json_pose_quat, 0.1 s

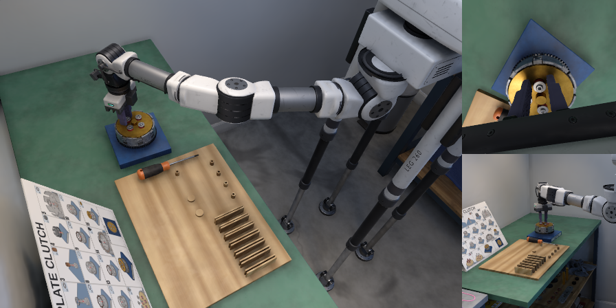R 786 -412 104, 0 0 -100, -70 -71 0, 26. Base. Camera 932 410 933, -35 -52 -78, -87 49 7
{"arm": {"position": [0.786, -0.412, 0.104], "rotation": [0.001, 0.925, -0.380, 0.000], "gripper": 0.026}, "base": [0.000, 0.000, 0.000]}

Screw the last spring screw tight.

{"arm": {"position": [0.787, -0.411, 0.104], "rotation": [0.001, 0.991, -0.136, 0.000]}}
